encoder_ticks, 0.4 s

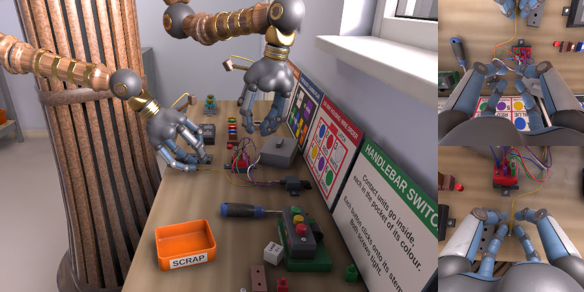R joints -54 -16 2 92 5 -38 127, 373 139 857, 34 51 -79, 28 -86 -43, 29, tips 0 -24 179, 24 0 179, 0 24 179, -23 0 179. L joints -14 -1 22 101 8 -108 2, 490 265 968, -12 -15 -98, -98 -14 14, 32, tips 0 26 179, 25 0 178, 0 -25 179, -25 0 178. Torso joints 685. Base. Camera 1070 -254 1275, -75 51 -43, 57 82 -1
1435,1864,2074,3093,2108,1617,3495,29,0,-24,179,24,0,179,0,24,179,-23,0,179,1886,2036,2302,3198,2144,819,2074,32,0,26,179,25,0,178,0,-25,179,-25,0,178,685,0,0,2048

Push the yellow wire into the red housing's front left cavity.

1437,1870,2072,3067,2111,1637,3491,14,0,-16,179,16,0,179,0,16,179,-14,0,179,1886,2036,2302,3198,2144,819,2074,52,0,35,179,35,0,179,0,-36,179,-35,0,179,685,0,0,2048
